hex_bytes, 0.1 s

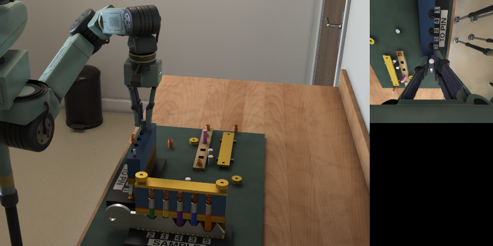R -93 577 1209, 0 100 0, -99 0 14, 12. Base. Camera 744, 1 44 90, 100 -2 0

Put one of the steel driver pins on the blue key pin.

7FB7FC81A800800800F01800800800
